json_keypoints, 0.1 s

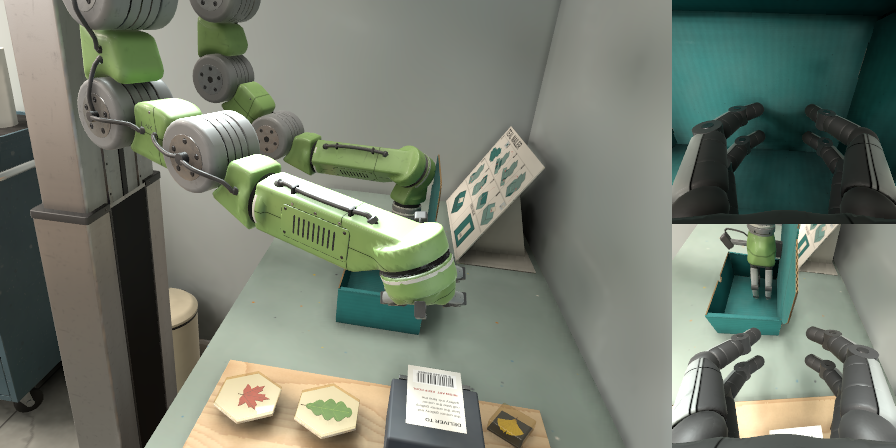R 534 -192 983, 14 79 -60, 98 -4 17, 50, tips 19 -33 147, 18 33 146, -18 33 146, -18 -33 146. L 500 79 838, 1 -5 -100, 1 100 -5, 45, tips 18 31 146, 18 -31 147, -18 -31 147, -18 31 146. Base. Camera 469 -868 1381, -11 91 -41, 99 15 7
{"right": {"points": [517.5, -285.8, 1055.3, 499.7, -190.1, 977.0, 568.3, -192.9, 989.0], "thumb": [18.5, -33.0, 146.8], "index": [18.4, 32.7, 146.5], "middle": [-18.4, 33.3, 146.5], "ring": [-18.4, -32.6, 146.3]}, "left": {"points": [499.1, 84.7, 958.3, 500.4, 111.9, 837.0, 499.8, 46.7, 839.9], "thumb": [18.4, 30.6, 146.2], "index": [18.4, -30.6, 146.8], "middle": [-18.4, -30.6, 146.7], "ring": [-18.4, 31.0, 146.1]}, "base": [0.0, 0.0, 0.000]}

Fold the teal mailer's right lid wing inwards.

{"right": {"points": [533.3, -283.9, 1049.1, 525.5, -180.5, 979.4, 593.4, -193.6, 987.1], "thumb": [18.5, -32.6, 146.7], "index": [18.4, 32.7, 146.4], "middle": [-18.4, 33.4, 146.4], "ring": [-18.4, -32.7, 146.2]}, "left": {"points": [498.2, 88.3, 944.2, 498.3, 114.9, 822.0, 497.1, 44.7, 827.0], "thumb": [18.4, 35.4, 147.4], "index": [18.4, -30.8, 146.7], "middle": [-18.4, -30.7, 146.6], "ring": [-18.4, 32.7, 147.8]}, "base": [-0.2, 0.0, 0.000]}
